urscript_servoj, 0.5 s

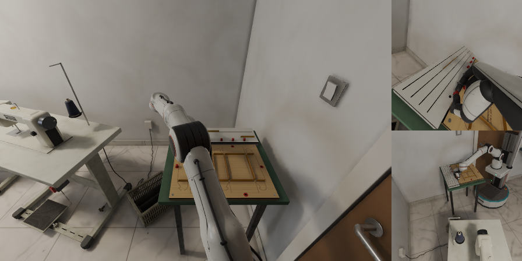R joints 0 49 56 -69 104 77, 752 -134 857, 0 0 -100, -22 -98 0, 0, tips 24 52 154, 26 81 155, 9 62 91, -14 59 81, -31 58 73. Torso joints 390. Base. Head -23 36. Camera 23 122 1473, 74 -32 -59, -39 -92 0
servoj([-0.0027, 0.8498, 0.9758, -1.1988, 1.8078, 1.3358])
rq_move(255)
set_thumb([0.024, 0.052, 0.154])
set_index([0.026, 0.081, 0.155])
set_middle([0.009, 0.062, 0.091])
set_ring([-0.014, 0.059, 0.081])
set_little([-0.031, 0.058, 0.073])
set_torso([0.390])
set_base([0.000, 0.000, 0.0000])
set_head([-0.4001, 0.6273])

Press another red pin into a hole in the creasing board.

servoj([-0.0244, 0.5884, 1.3937, -1.1391, 1.6575, 1.5116])
set_thumb([0.027, 0.073, 0.142])
set_index([0.030, 0.062, 0.144])
set_middle([0.009, 0.063, 0.089])
set_ring([-0.015, 0.060, 0.080])
set_little([-0.031, 0.059, 0.072])
set_base([0.000, 0.000, 0.0001])
